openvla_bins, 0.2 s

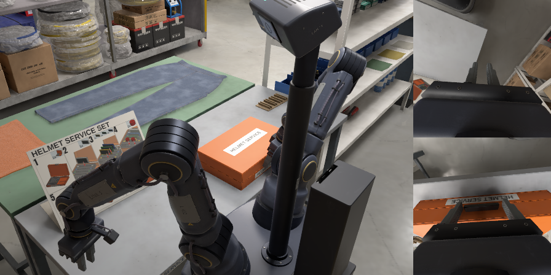R 273 91 1550, -23 69 68, -67 40 -63, 93. L -310 320 968, -9 81 58, -46 48 -75, 20. Base. Camera 976, 0 -84 -54

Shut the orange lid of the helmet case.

128 128 128 128 128 128 241 128 128 128 128 128 128 47 128 128 128
